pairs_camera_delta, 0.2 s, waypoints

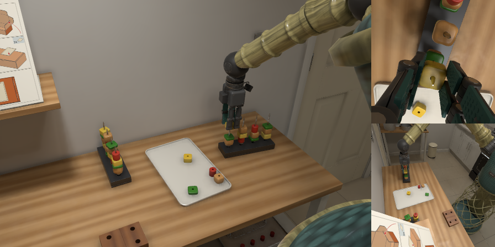R 169 -6 1224, -1 83 56, 29 53 -79, 30. Base. Camera 814, 1 -83 -55

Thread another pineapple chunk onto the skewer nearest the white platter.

position x=+0 y=+24 z=+17 rotation rx=+0.1 ry=-0.1 rz=+0.0 grip=-1 | base forward=+0 left=+0 turn_left=+0.0
